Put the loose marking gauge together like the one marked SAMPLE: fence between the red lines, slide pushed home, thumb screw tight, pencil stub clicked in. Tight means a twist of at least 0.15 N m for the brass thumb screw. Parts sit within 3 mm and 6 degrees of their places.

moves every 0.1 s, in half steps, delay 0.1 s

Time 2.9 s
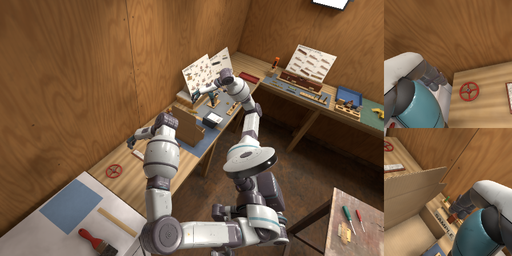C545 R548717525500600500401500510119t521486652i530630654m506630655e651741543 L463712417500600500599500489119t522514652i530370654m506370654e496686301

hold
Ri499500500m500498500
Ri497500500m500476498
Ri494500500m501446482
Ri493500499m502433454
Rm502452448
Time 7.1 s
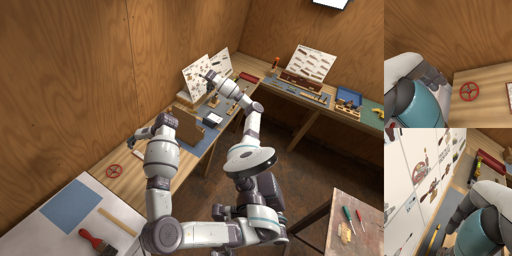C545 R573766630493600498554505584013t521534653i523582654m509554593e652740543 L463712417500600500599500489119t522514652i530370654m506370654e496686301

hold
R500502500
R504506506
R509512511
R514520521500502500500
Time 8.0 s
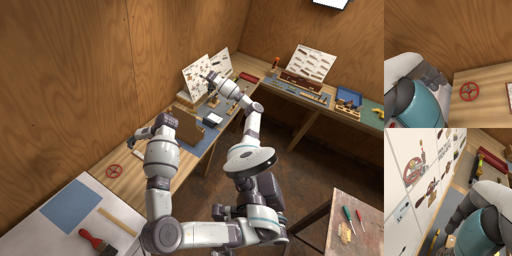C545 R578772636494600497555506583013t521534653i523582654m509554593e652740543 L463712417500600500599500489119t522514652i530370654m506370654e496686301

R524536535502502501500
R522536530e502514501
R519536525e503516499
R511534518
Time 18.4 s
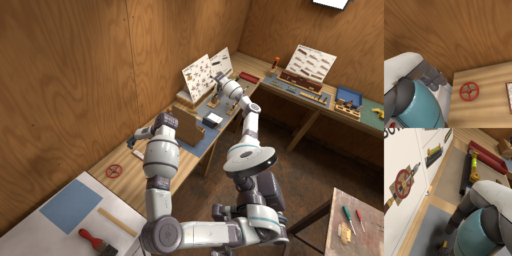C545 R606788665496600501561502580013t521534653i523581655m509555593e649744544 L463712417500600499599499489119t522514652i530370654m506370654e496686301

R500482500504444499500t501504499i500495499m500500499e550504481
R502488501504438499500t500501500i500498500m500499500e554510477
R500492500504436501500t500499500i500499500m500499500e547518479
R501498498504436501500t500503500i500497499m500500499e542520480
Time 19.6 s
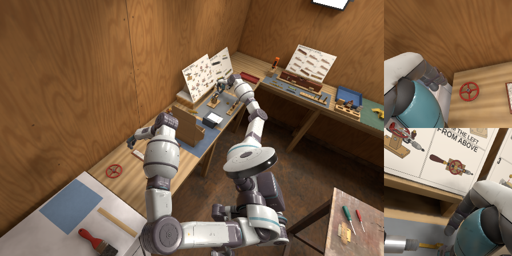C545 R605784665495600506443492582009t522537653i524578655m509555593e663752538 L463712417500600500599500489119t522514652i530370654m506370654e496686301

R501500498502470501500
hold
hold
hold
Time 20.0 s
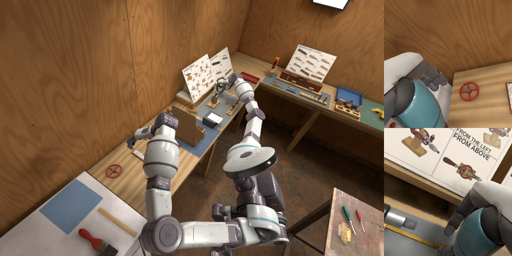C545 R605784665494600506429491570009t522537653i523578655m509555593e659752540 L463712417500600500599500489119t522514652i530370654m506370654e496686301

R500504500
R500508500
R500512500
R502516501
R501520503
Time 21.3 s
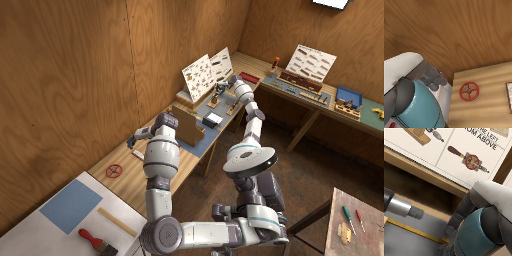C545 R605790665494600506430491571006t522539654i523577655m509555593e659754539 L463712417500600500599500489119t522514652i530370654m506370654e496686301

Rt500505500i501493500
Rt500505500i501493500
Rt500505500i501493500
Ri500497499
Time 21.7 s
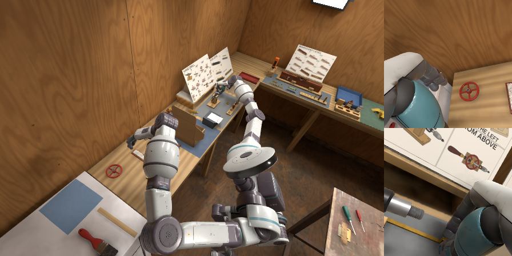C545 R605790665494600506430491571000t522546654i524570656m509555593e659754539 L463712417500600500599500489119t522514652i530370654m506370654e496686301

Rt501509497i502489496m500500498
R500502500t501517493i503481492m500499496
Rt503525489i505477489
R500500500t503526490i504478490m500500496
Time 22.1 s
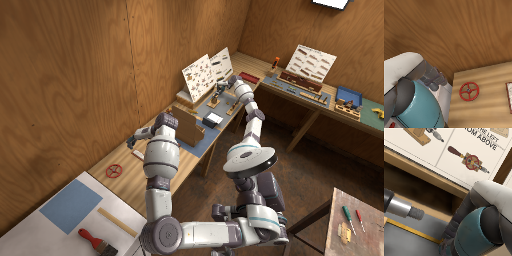C545 R605790665494600506430491571000t521545654i525566655m509554591e659754539 L463712417500600500599500489119t522514652i530370654m506370654e496686301

R500494500500502500500t503525491i505475490m500500496
R498484499500506500500m500500496
R498472499500510500500m500500496
R500464500500518500500
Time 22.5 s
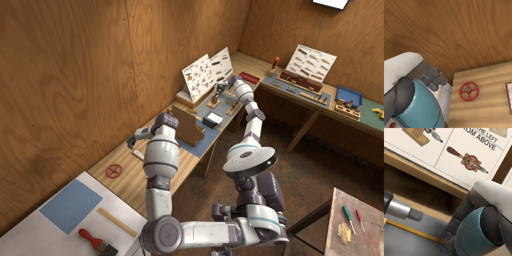C545 R605789665494600506431491572000t521548653i524568656m509554586e659754539 L463712417500600499599500489119t522514652i530370654m506370654e496686301

R500460500500522500500m500500496e516480497
R500466500500520500500
R500476500501512498500m500500496
R500488500500506500500
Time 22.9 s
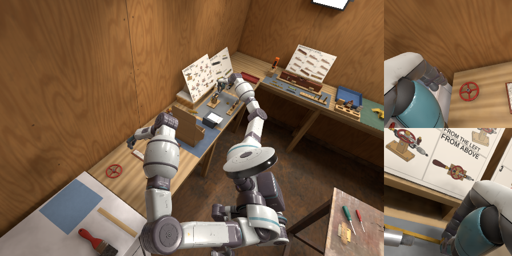C545 R605781665495600506441492580000t521548653i524568656m509554582e662751538 L463712417500600500599499489119t522514652i530370654m506370654e496686301

Rm500501498
hold
hold
hold
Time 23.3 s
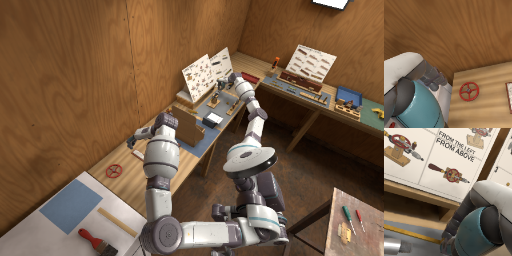C545 R605780665495600507443492582000t521548653i524568656m509555579e662750538 L463712417500600499599500489119t522514652i530370654m506370654e496686301

R501494498t504521492i504477491m500501500
R501486498t504520493i504479492
R501472498500498500500t504518493i503480492
R500460500500496500500t504517494
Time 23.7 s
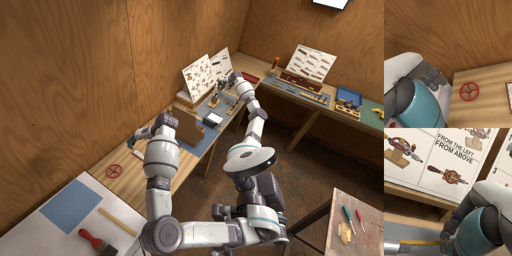C545 R605777665495600507443491582000t520548653i527567656m509556579e662750538 L463712417500600499599500489119t522514652i530370654m506370654e496686301

R500446500i501481493
R501436498500496500500i502482493
R499430497500494500500t505517495i503483494
R499432496498494499500t505516495e480472510 Le499500502
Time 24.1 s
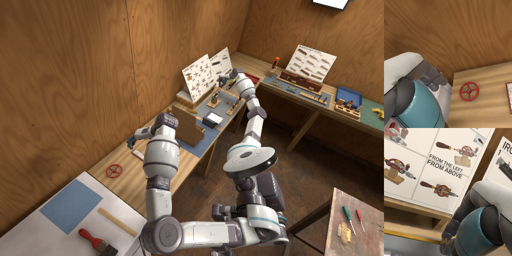C545 R606767665494600507441491580000t520548653i525567656m509556579e660747540 L463712417500600499599500489119t522514652i530370654m506370654e496686301

R497432489500494500500e487474508
R496434480502496501500e502484501
R495436465504496501500e520498492
R491442449503496503500e534504486
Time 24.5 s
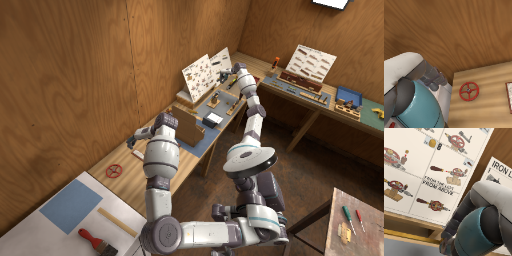C545 R605753662494600507438490578000t521548653i526568656m509556579e658743541 L463712417501600499599499489119t522514652i530370654m506370654e496686301

R492452432503496505500t505516495e552514475
R492462426504496506500
R496472427503496505500
R499482437501496504500
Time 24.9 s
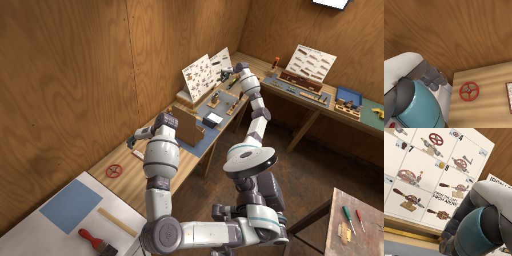C545 R603743647491599511436485575000t522548653i526568656m509556579e670747535 L463712417500600500599499489119t522514652i530370654m506370654e496686301

R500490454501498504500
R501496471
R500498487
R499500496
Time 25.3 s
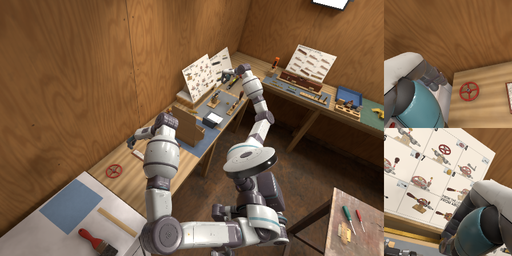C545 R603742640489599512436483575000t522548653i526568656m509556579e674750532 L463712417500600500599499489119t522514652i530370654m506370654e496686301

R498500499497498501500
hold
hold
R502498501 L500496500
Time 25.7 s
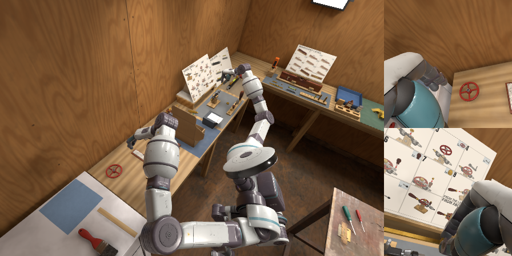C545 R603742640488599511435484575000t522548653i526568656m509556579e674750532 L463712417500600499599500489119t522514652i530370654m506370654e496686301

R502490501e495502503 L502488501e489512507
R502478501e489500507 L502476501e484518512
R500466500e484494510 L500466500e483512513
R500458500e482486509 L501458498e487500515
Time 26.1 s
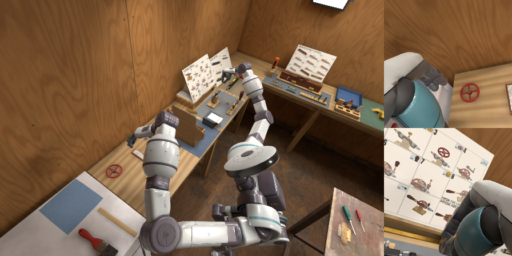C545 R604739640488599511435484574000t522548653i526568656m509556579e673750533 L463709417500600500599500489119t522514652i530370654m506370654e495688302

R500446500500500500500t506516495e480476510 L502446501499500502500e491490516
R501440498e479472512 L502442501e494484517
R501448498e482474509 L500450500e495484515
R500456500500502500500e487472506 L500458500e497480510
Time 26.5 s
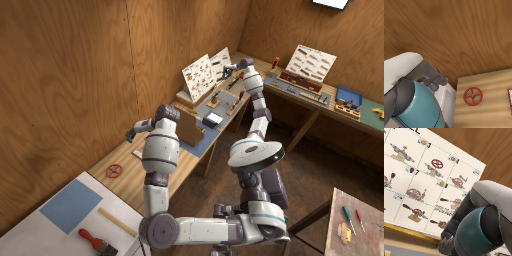C545 R604728640487599511435483574000t523547654i526568656m509556579e669745535 L463698417500600500599500488119t522514652i530370654m506370654e493687306

R499454502e487468506 L500456500e499474510
R500452500500500500500e487466506 L500452500e501472511
R500454500e487470506 L500454500e499474510
R501456498e487470506 L500456500e499474508
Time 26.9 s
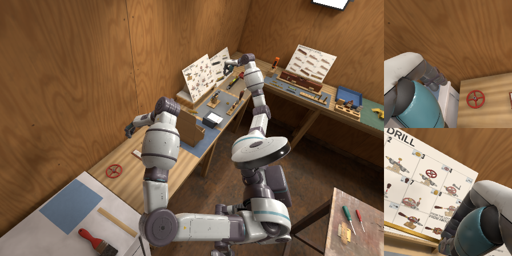C545 R604719640487599511436483575000t523547654i526568656m509556579e666739537 L463689417500600500599500488119t522514652i530370654m506370654e493682308

R498456499e488468505 L500456500e502472507
R500458500e490468505 L500458500e502474507
R500462500e491472503 L500462500e502476507
R500462500e491474503 L500462500e500476506
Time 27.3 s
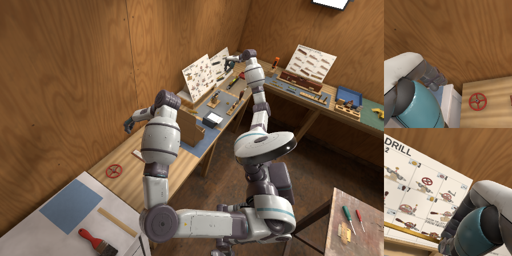C545 R604711640487599511436483575000t523547654i526568656m509556579e664733538 L463680417500600500599500488119t522514652i530370654m506370654e493676309

R500460500e491470503 L500460500e502474507
R500460500e488470505 L500460500e502474507
R502456501e486470506 L502458501e501472509
R500458500e488470505 L502460501e502472507
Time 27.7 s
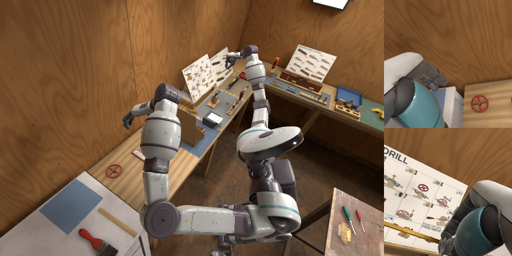C545 R604703640487599511436483575000t523547654i526568656m509556579e662727539 L463672417500600500599500488119t522514652i530370654m506370654e493671311

R500458500e488470505 L500462500e501476509
R503464499e489474503 L498466499e501480509
R501462498e487472502 L498464499e503480509
R500464500e489470503 L498466499e506480508
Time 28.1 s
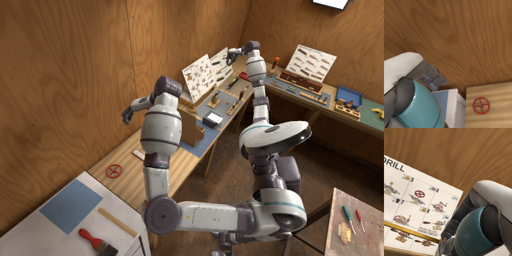C545 R604695640487599511436483575000t523547654i526568656m509556579e659721540 L463664417500600500599500488119t522514652i530370654m506370654e494667313

R497468501e489474501 L498474499e506488508
R500482500e485486501 L497488501e503504511
R498492499501500498500e482498503 L496500501e498516512
hold
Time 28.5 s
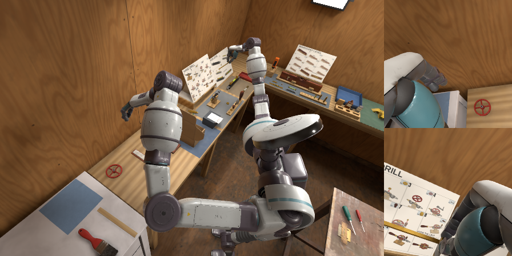C545 R603690640487599511436483575000t523547654i526568656m509556579e657716540 L463660417500600500599500488119t522514652i530370654m506370654e495664315

hold
L502490501500500500500
hold
hold
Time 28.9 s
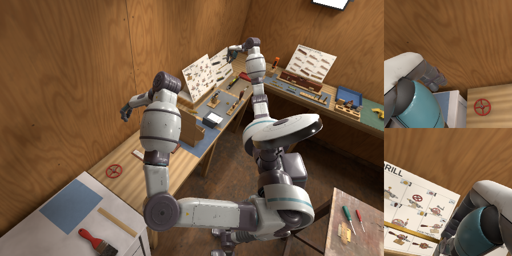C545 R603690640488599511435484575000t523547654i526568656m509556579e655717540 L462661417500600499599499488119t522514652i530370654m506370654e494666316

B500501500
B501503501
B503507502
B505511503
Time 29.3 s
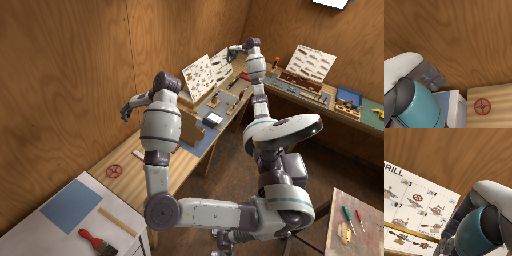C545 R603690639488599511435484574000t523547654i526568656m509556579e655717540 L462661417500600499599499489119t522514652i530370654m506370654e494666315

B506515503
B507519504
B509522506
B510526507
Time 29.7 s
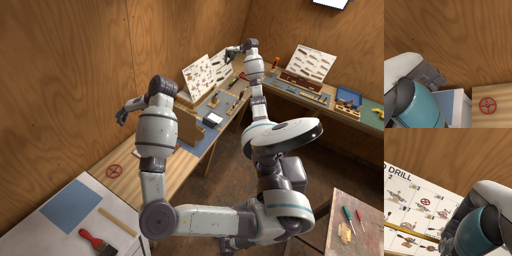C545 R597690633488599511434484574000t523547654i526568656m509556579e651717535 L459661409500600499599499490119t522514652i530370654m506370654e492666309

B512529507
B513532507
B514534508
B514536509
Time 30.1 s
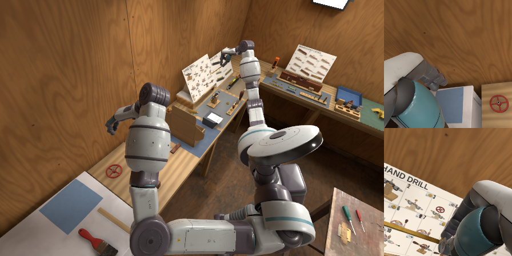C545 R586690621488599511433484572000t523547654i526568656m509556579e642717524 L452661394500600499600500492119t522514652i530370654m506370654e487666295

B515538510
B515539510
B516541510
B516542511
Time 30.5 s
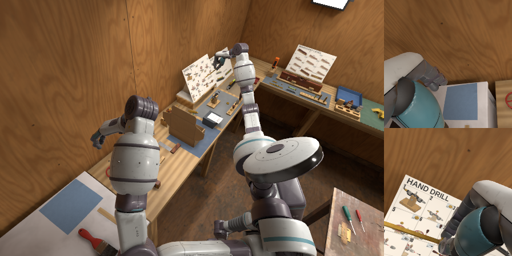C545 R571690605488599511431484571000t523547654i526568656m509556579e630717510 L444661374500600499600500494119t522514652i530370654m506370654e482666277

B517543511
B517542511
B517542510
B516541510
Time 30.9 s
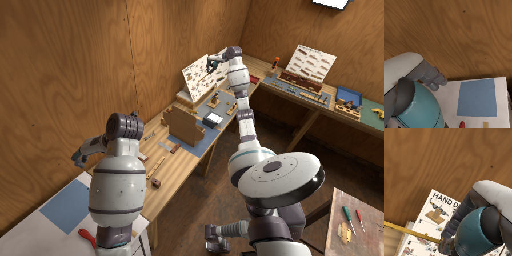C545 R556690586487599510429484568000t523547654i526568656m509556579e618717494 L436661352501600500600499497119t522514652i530370654m506370654e477666257

B516541510
B516539510
B515537510
B514535509
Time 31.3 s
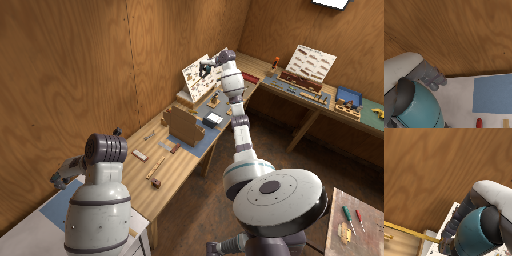C545 R542690569487599510427484566000t523547654i526568656m509556579e607717478 L428661331500600500600500500119t522514652i530370654m506370654e472666237

B513533508
B512531507
B511528507
B510524506
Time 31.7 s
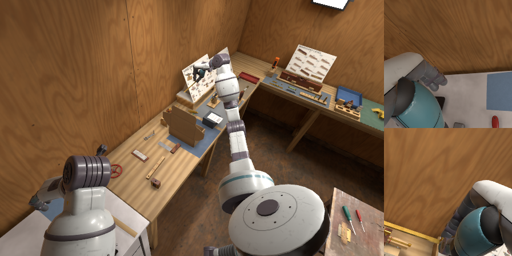C545 R531690554487599510426484565000t523547654i526568656m509556579e597717465 L423661314501600500600499502119t522514652i530370654m506370654e468666220

B508520505
B507517504
B505514504
B504510503
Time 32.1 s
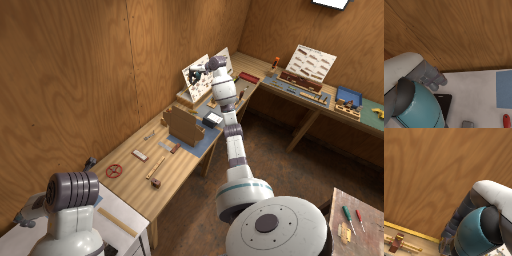C545 R524690545487599510425484564000t523547654i526568656m509556579e592717456 L419661304501600500600499504119t522514652i530370654m506370654e466666209

B502505501
hold
hold
hold
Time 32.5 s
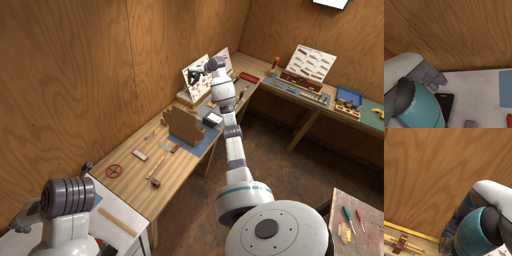C545 R523690543487599510425484564000t523547654i526568656m509556579e590717453 L419661301501600500600499504119t522514652i530370654m506370654e466666206

hold
hold
hold
hold
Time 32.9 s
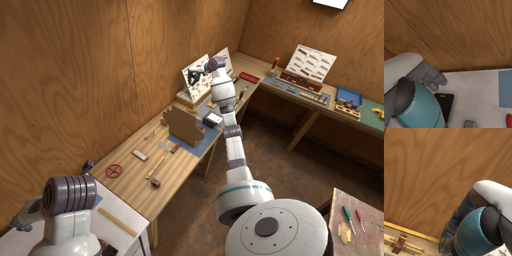C545 R523690544487599509425484564000t523547654i526568656m509556579e590717453 L419661302501600499600500504119t522514652i530370654m506370654e466666206

Rt506516494i501484494
hold
hold
R495502490
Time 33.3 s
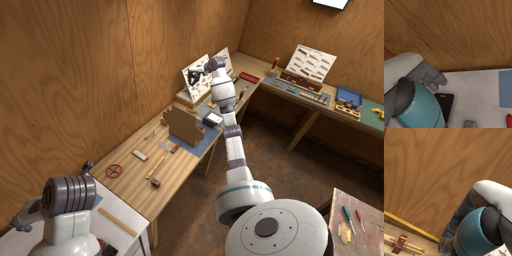C545 R523690544487599509425484564000t524547653i524568656m509556579e590717453 L419661302501600499600500504119t522514652i530370654m506370654e466666206

R490504480
R480510464
R472514451498498499500
R461522433
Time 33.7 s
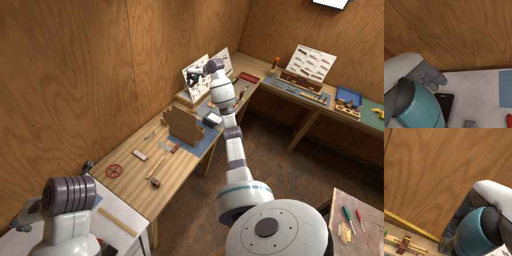C545 R520691539487599510425484564000t524547653i524568656m509556579e591719452 L419661302501600499600500504119t522514652i530370654m506370654e466666206

R452524419497498501500
R448528408497498501500t504516495
R445528404496496501500e516536484
R445532404e515532486
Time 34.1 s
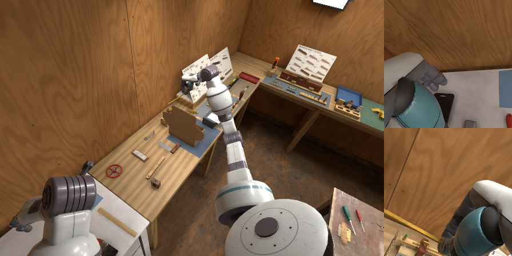C545 R511696522487599509424484563000t524547653i525568656m509556579e594727450 L419661302501600499600499504119t522514652i530370654m506370654e466666206

R448534408496496501500e513530485
R455544412496496501500
R459552418496496501500
R470568423496496501500t503516494
